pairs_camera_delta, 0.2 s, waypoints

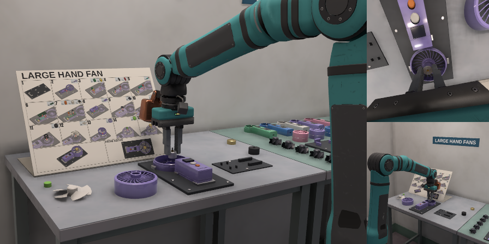R -31 78 1198, -2 98 20, -85 9 -52, 22. Camera 373, 2 -98 -20

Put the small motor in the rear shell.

position x=-3 y=+11 z=+3 rotation rx=+0.4 ry=+0.0 rz=+0.4 grip=-9
